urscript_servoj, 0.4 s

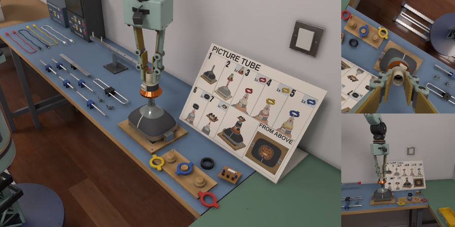R joints -33 29 120 0 31 121, 560 350 233, 0 0 -100, -100 -4 0, 28. Torso joints 156. Base. Camera 1012 -377 710, -37 71 -60, 88 47 1
servoj([-0.5815, 0.5054, 2.0950, 0.0086, 0.5410, 2.1035])
rq_move(214)
set_torso([0.156])
set_base([0.000, 0.000, 0.0000])

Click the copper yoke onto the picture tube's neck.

servoj([-0.5815, 0.5749, 2.1223, 0.0097, 0.4408, 2.1019])
rq_move(229)
